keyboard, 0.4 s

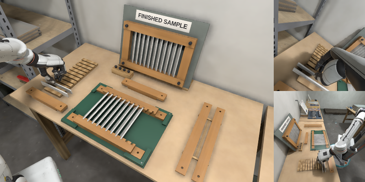R -439 666 747, 0 100 -1, 49 1 87, 8, tips 21 52 176, 34 81 178, 9 81 178, -14 57 94, -30 56 85. Base. Camera 736, 0 71 70, 100 0 0

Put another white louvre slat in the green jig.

-
